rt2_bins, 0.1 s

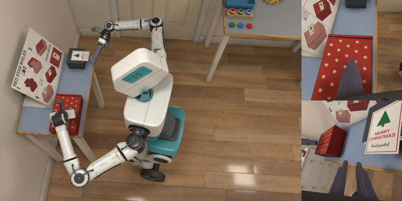R 482 -268 889, 24 84 -49, 20 -53 -82, 20. L 507 99 923, 25 -54 -80, -91 -42 0, 0. Base. Camera -94 623 2422, 8 -42 -90, -97 -24 2

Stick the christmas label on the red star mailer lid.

0 130 118 127 140 135 123 208 140 132 136 126 126 133 254 128 128 128
